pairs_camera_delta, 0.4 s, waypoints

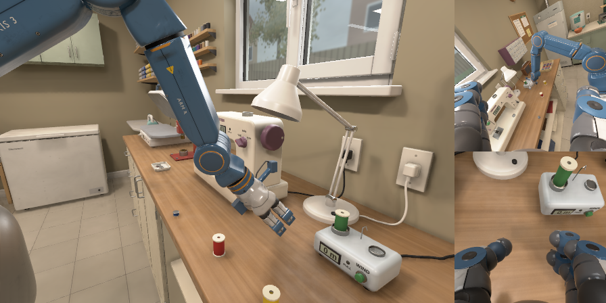R 106 150 524, 62 69 39, 39 17 -91, 45, tips 0 -35 116, 15 33 118, -15 33 117. L -549 -365 620, 84 28 -47, -54 56 -63, 115, tips 0 72 116, 15 -71 117, -15 -71 117. Camera 388, -1 -97 -26

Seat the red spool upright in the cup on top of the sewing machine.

R: position x=-130 y=+30 z=+11 rotation rx=-7.0 ry=-16.4 rz=-16.5 grip=-1 thumb thumb_x=+0 thumb_y=+0 thumb_z=+0 index index_x=+0 index_y=+0 index_z=+0 middle middle_x=+0 middle_y=+0 middle_z=+0 | L: position x=+0 y=+0 z=+0
